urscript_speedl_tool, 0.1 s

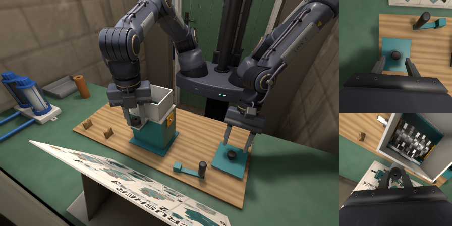R -111 330 372, 0 100 0, 99 0 14, 31. L 212 434 352, -17 94 -30, -87 0 50, 56. Camera 513, -1 63 77, 100 2 0

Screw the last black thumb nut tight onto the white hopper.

speedl(in_tool([0.000, 0.000, 0.000, 0.00, 0.00, 0.00]), a=5) # right
rq_move(148) # right
speedl(in_tool([0.000, 0.000, 0.000, 0.00, 0.00, 0.00]), a=5) # left
rq_move(126) # left
